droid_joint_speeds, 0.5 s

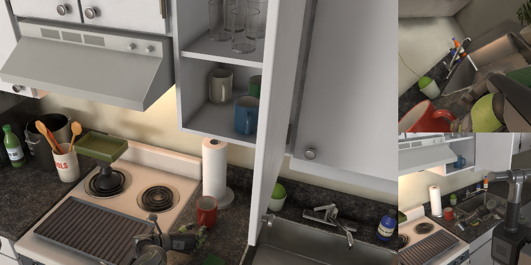R joints 96 23 46 75 28 80 30, 670 -216 68, 96 -11 -26, -12 -99 -4, 27, tips 16 28 114, 24 69 114, 6 72 114, -12 73 111, -28 74 99. Torso joints 842. Camera -169 -565 1069, 77 31 -55, 37 -93 -1

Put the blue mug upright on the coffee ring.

[0.58, 0.49, 0.07, 0.65, 0.13, 0.16, -0.35, 0.68, 0.000, 0.000, 0.000, 0.000, 0.000, 0.000, 0.000, 0.000, 0.000, 0.000, 0.000, 0.000, 0.000, 0.000, 0.000, 0.000]
